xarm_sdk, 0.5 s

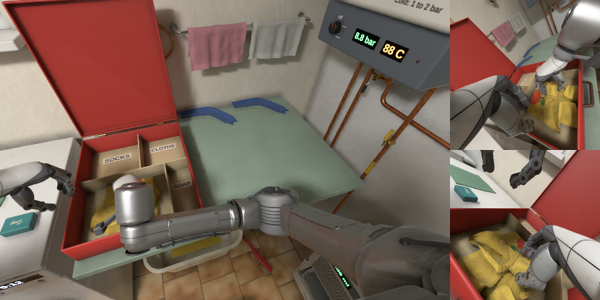R 514 203 73, 15 7 -99, 89 42 17, 40, tips 14 23 134, 25 78 135, 7 79 135, -11 80 131. L 481 336 193, 6 -5 -100, -79 61 -8, 28, tips 15 -28 134, 25 -73 135, 6 -72 135, -11 -73 131. Base. Head -12 46. Camera 133 -12 648, 68 -14 -72, -20 -98 0
right.set_servo_cartesian([514.0, 202.7, 73.4, 170.2, -0.1, 115.3])
right.set_gripper_position(325)
right.move_thumb(14.0, 22.8, 133.8)
right.move_index(24.7, 78.5, 135.4)
right.move_middle(6.7, 78.7, 135.1)
right.move_ring(-11.0, 79.8, 131.2)
left.set_servo_cartesian([481.1, 336.1, 193.1, -175.2, -0.2, -127.7])
left.set_gripper_position(229)
left.move_thumb(14.9, -28.3, 134.3)
left.move_index(24.9, -72.6, 135.4)
left.move_middle(6.4, -72.3, 135.1)
left.move_ring(-11.3, -73.2, 131.1)
base.move(0.0, 0.0, 0.0)
head.move(-11.6, 45.9)

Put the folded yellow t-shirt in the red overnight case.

right.set_servo_cartesian([513.7, 202.9, 59.2, 170.0, 0.2, 115.3])
right.set_gripper_position(326)
right.move_thumb(13.6, 22.9, 133.3)
right.move_index(24.7, 78.1, 135.1)
right.move_middle(6.6, 78.8, 134.9)
right.move_ring(-11.0, 79.6, 131.1)
left.set_servo_cartesian([481.4, 335.6, 193.2, -175.2, -0.3, -127.7])
left.set_gripper_position(228)
left.move_thumb(15.0, -27.9, 134.1)
left.move_index(24.9, -72.8, 135.2)
left.move_middle(6.5, -72.9, 135.3)
left.move_ring(-11.3, -73.0, 131.2)
base.move(0.2, 0.0, 0.0)
